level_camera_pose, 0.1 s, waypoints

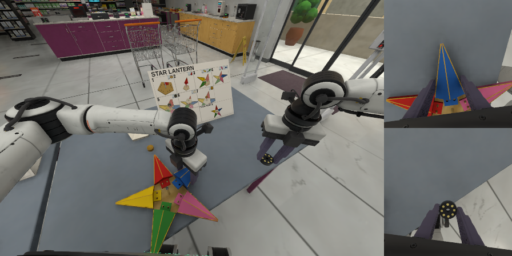R 264 391 238, 0 100 0, 96 0 -27, 42. L -21 463 211, 0 100 0, 72 0 -69, 62. Base. Camera 494, 0 72 70, 100 0 0
R566598309500600500596500473042 L495616303500600500572500431062 B500500500

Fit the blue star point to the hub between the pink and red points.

R566598309500600500596500473028 L495618303500600500573500431058 B500499500
